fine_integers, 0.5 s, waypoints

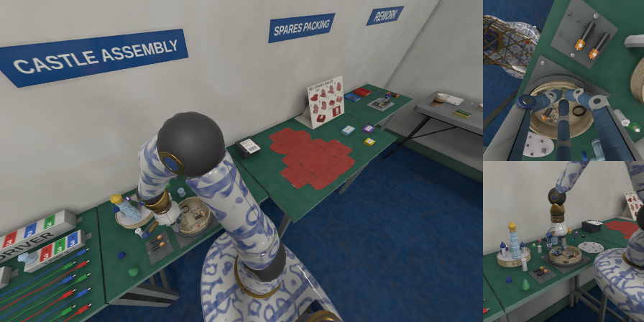R 373 179 78, 0 -1 -100, 100 0 0, 7, tips 0 -11 147, 9 5 147, -10 6 147. Base. Camera 5 106 739, 56 -39 -73, -57 -82 0
37346,17924,7846,22149,22192,-16,661,0,-1139,14663,931,547,14673,-987,633,14685,0,0,0

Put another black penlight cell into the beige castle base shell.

37004,27911,7433,22176,22227,33,452,0,-1035,14660,837,551,14674,-885,547,14688,25,-5,-3
